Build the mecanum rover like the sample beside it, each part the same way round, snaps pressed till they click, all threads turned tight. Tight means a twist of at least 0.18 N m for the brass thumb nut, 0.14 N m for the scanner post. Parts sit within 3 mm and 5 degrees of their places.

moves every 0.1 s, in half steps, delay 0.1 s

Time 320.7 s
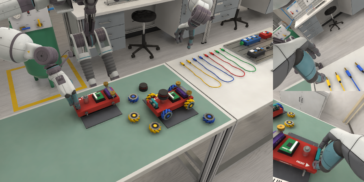C540 R423671441516598508544500410025t522525653i524587655m509556578e293591490 L572659563500600499550499413070t521488653i534397655m509397655e595584645

hold
R500500500
hold
R500500498
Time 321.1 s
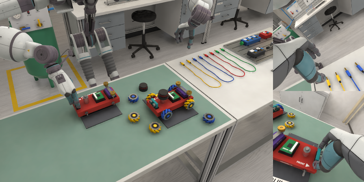C540 R423670441516598508544500410025t521525653i524587655m509556578e293591490 L572659564500600499550499413070t521488653i534397655m509397655e595584645

R498496498
R498490500
R498488502504500498500
R490490502520502485500
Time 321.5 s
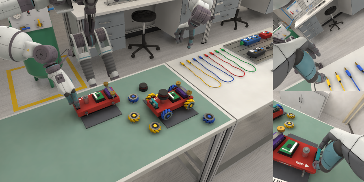C540 R423669441517598508544500410025t521526653i524587655m509556578e293590490 L572659564500600499550499413070t521488653i534397655m509397655e595584645

R482490497537504471500
R484490495533504473500
R492494496
hold
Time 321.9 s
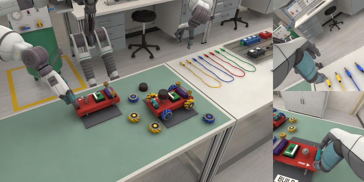C540 R421666441532591527544511411025t521526653i524587655m509556578e289585494 L572659564500600499550499413070t521488653i534397655m509397655e595584645

hold
R480506489492500506500t505535490
R459514477482500509500
R447530468474500513500
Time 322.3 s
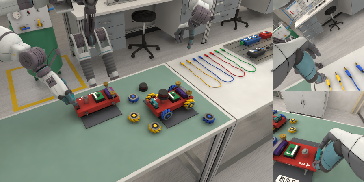C540 R418667439529593523543509410025t522526653i524587655m509556578e288584496 L573659563500600499550499413070t521488653i534397655m509397655e595584645

R447548468474498513500
R463566477482498509500
R482576489490500506500
R496566496
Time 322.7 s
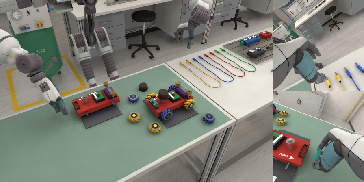C540 R409679433522597509544498410025t522525653i524587655m509556578e288585497 L572659564500600499550499413070t521488653i534397655m509397655e595584645

R500546500
R500522500
hold
hold
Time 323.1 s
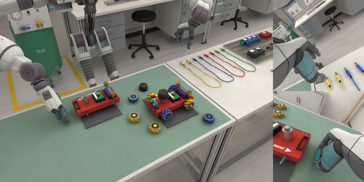C540 R408686433522597507544497410025t523525653i524587655m509556578e289587495 L572659564500600499550499413070t521488653i534397655m509397655e595584645

hold
Rt502527494i502474493
Rt501509499i501491499
Rt500499500i501500500
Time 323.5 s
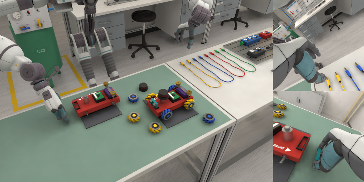C540 R408686433522597507544497410025t522525653i523587655m509556578e289587495 L572659564500600499550499413070t521488653i534397655m509397655e595584645

Ri501501500
hold
Rt500499500i499500500
Rt500497500i500502500
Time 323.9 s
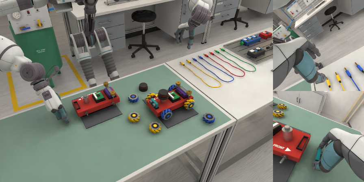C540 R408686433522597507544497410028t522524653i524589655m509556578e289587495 L572659564500600499550499413070t521488653i534397655m509397655e595584645

Rt500493500i499507500m500499504
Rt499490500i498510499m500500507
Rt499489501m500500507
Rt499489501i499503500m500500508
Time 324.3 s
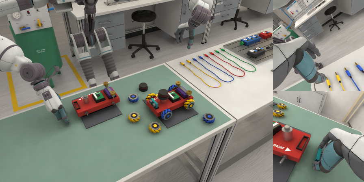C540 R409687432521597508544497410034t522522652i522597654m509555583e289588495 L573659564500600499550499413070t521488653i534397655m509397655e595584645

Rt499490501m500500507
Rt499491501m500499506
Rt498492501
Rm500500502
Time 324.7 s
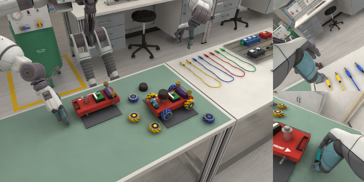C540 R409686432521597508544497410038t522518653i522599655m509554592e289588495 L573659564500600499550499413070t521488653i534397655m509397655e595584645

Rt498492500m500500501
hold
R498506504498500504500
R504500506489494522500
R510494510481490537500e519518475
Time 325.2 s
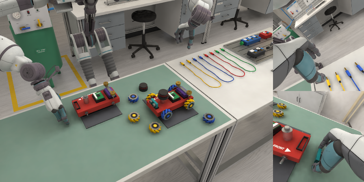C540 R408686433518598507544498410040t522516653i522599655m509554593e290589494 L572659564500600499550499413070t521488653i534397655m509397655e595584645

R508492506485494530500t498497500e519518479
Rt500505500e510508488
Rt501507500
R500500500
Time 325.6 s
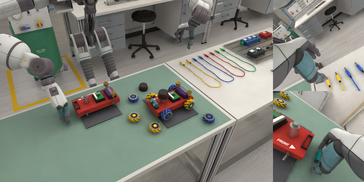C540 R409686433502600499548498412043t520513653i522599655m509554593e292591492 L573659563500600499550499413070t521488653i534397655m509397655e595584645

Rt501500500i500498500
Rt501502500i500495500
Rt500504500
Ri500495500
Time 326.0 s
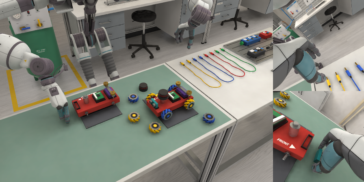C540 R409686433502600499548498412038t521517653i522596655m509554593e292591491 L572659563500600499550499413070t521488653i534397655m509397655e595584645

Rt500504500i500495500
Rt500504500i500495500
Rt500504500i500495500
Rt500504500i500495500
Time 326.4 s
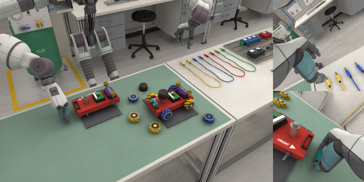C540 R409686433502600499548498412030t521522653i522590655m509554593e292591491 L572659564500600499550499413070t521488653i534397655m509397655e595584645

Rt501500500i500498500
Rt501512498i502488498m500500498
Rt502526494i504476493m500499496
Rt503536490i506466489
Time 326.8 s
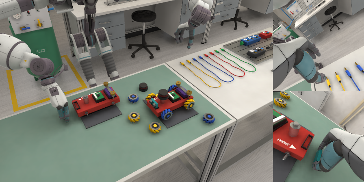C540 R409686433502600499548498412026t521524653i522587655m509554592e292591491 L572659564500600499550499413070t521488653i534397655m509397655e595584645

Ri505467489m500500496
Rt503536490i505466488m500500496
Rt504535490m500500496
Rm500500496
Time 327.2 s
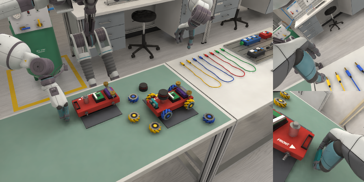C540 R409686433502600499548498412024t521525653i522587654m509554587e292591491 L572659564500600499550499413070t521488653i534397655m509397655e595584645

hold
Rm500500496
hold
R500492500m500500497 L498496498t500498500i500501500m500502500
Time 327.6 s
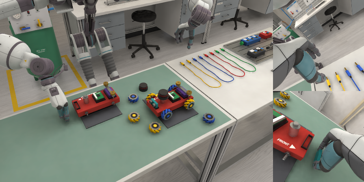C540 R409686433502600499548498412024t521525653i522587654m509554582e292591491 L572659564500600499550499413070t521488653i534397655m509397655e595584645

R500454500m500501498 L482478485t500495500i500502500
R504416502 L465460469t501485499i499507500m500507499
R522408515510500494500 L440464446t500498500i500501500m500501500
R541426527522500487500m500501499 L420482429t500503500e515500414
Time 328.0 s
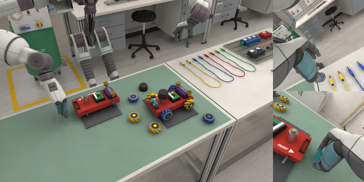C540 R410674434502600500548499412025t521525653i522587654m509555580e290587493 L567653559501600499550499413057t522479653i533401655m509401654e596584638

R553462534529500483500 L412494421e511502396
R555492532529500483500 L410498419e507506392
R535504521518500489500 L410502419e502510388
R512500508 L410502421e496510386
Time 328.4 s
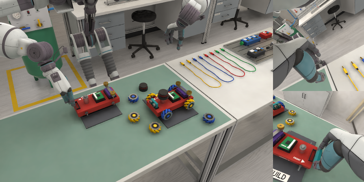C540 R421667442513597518548510413025t521525653i522587654m509556579e293589490 L548652542501600500550499413065t521485653i534399655m509399655e598585615

L410498423e490508388
L408500423e484508385
R500502500 L408500421e478508385
L411502419e472510387
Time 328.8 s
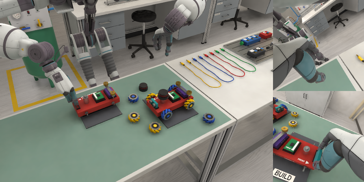C540 R421666443514597519548510413025t521525653i522587654m509556579e293589490 L529652526501600500550500413065t521485653i534399655m509399655e594587590

L411502419e465510389
L410502421e459510391
L410500421e453508392
L410500421498502502500e447506394
